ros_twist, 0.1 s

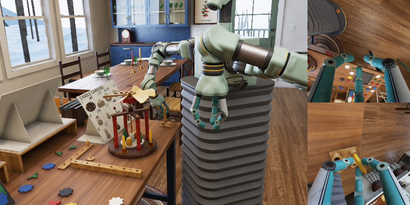R 158 -453 74, -47 -20 -86, -79 -34 52, 20, tips 0 -23 147, 14 8 148, -13 7 148. L 326 443 359, 1 0 -100, -27 96 -1, 30, tips 0 23 147, 20 -11 146, -20 -11 147. Base. Camera 716 1132 672, -28 -91 -30, -95 31 -3

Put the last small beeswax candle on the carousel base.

right_twist: {linear: {x: 0.000, y: 0.000, z: 0.000}, angular: {x: 0.00, y: 0.00, z: 0.00}}
right_gripper: {position: 0.005}
right_thumb: {thumb_x: 0.000, thumb_y: 0.000, thumb_z: 0.000}
right_index: {index_x: -0.017, index_y: -0.007, index_z: -0.002}
right_middle: {middle_x: 0.026, middle_y: -0.017, middle_z: -0.012}
left_twist: {linear: {x: 0.000, y: 0.000, z: 0.000}, angular: {x: 0.00, y: 0.00, z: 0.00}}
left_gripper: {position: 0.030}
left_thumb: {thumb_x: 0.000, thumb_y: 0.000, thumb_z: 0.000}
left_index: {index_x: 0.000, index_y: 0.000, index_z: 0.000}
left_middle: {middle_x: 0.000, middle_y: 0.000, middle_z: 0.000}
cmd_vel: {linear: {x: 0.000, y: 0.000}, angular: {z: 0.00}}
